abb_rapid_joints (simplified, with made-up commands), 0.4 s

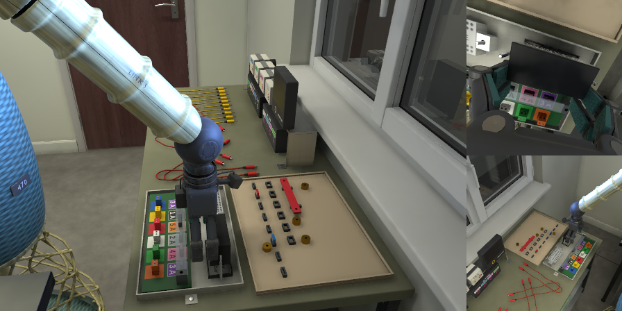R joints 147 4 24 115 -25 -39 21, 639 -42 70, -1 0 -100, 32 -95 -1, 96. Torso joints 487. Base. Camera 804 -604 620, -15 84 -51, 98 18 0
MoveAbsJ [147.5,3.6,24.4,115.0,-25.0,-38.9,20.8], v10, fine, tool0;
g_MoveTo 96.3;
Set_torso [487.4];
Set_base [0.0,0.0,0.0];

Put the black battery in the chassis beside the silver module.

MoveAbsJ [146.5,3.1,24.0,115.4,-25.7,-37.2,21.5], v40, fine, tool0;
g_MoveTo 86.5;
Set_torso [488.3];
Set_base [0.1,0.0,0.0];
